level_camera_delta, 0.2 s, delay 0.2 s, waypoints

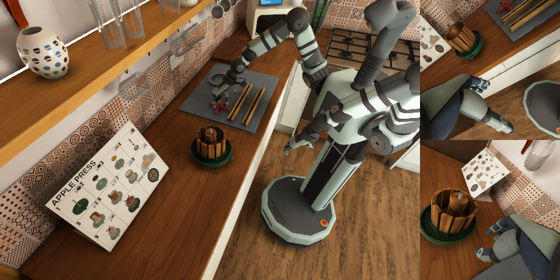R 44 745 879, 8 97 -24, -98 2 -22, 22, tips 13 15 104, 13 63 105, 5 36 62, -9 34 55. L 375 781 636, 39 92 9, 91 -37 -17, 81, tips 13 10 103, 18 -89 104, 3 -89 105, -11 -90 102. Base. Camera 941, -1 75 66, 100 1 0

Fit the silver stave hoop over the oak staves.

R502489554503516498499t500500500i500499501m500500500r500500500 L500500499500500501500 B500500500
